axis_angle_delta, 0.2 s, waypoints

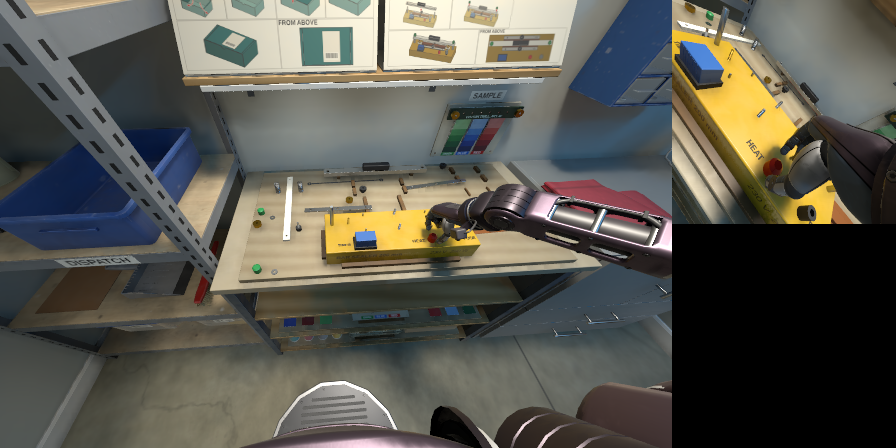R 465 -279 105, 0 0 -100, 96 26 0, 19, tips 13 17 104, 12 61 105, 6 37 62, -9 34 54, -18 33 50. Base. Camera 128 -9 545, 66 -4 -75, -7 -100 0

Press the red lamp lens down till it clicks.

position: 0.0 0.0 1.3; gripper: 1.9; thumb: 0.0 0.0 0.0; index: 0.0 0.0 0.0; middle: 0.0 0.0 0.0; ring: 0.0 0.0 0.1; little: 0.0 0.0 -0.1
